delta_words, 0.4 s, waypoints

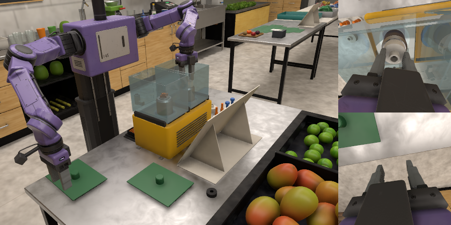R -370 572 681, 0 100 0, 77 -1 -63, 54. L 65 439 1227, 0 100 -1, -84 0 -55, 40. Base. Camera 718, -2 45 89, 100 4 0

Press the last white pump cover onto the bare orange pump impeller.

R right 0 L right 4 up 89 away 5 tipaway 0 B500500500
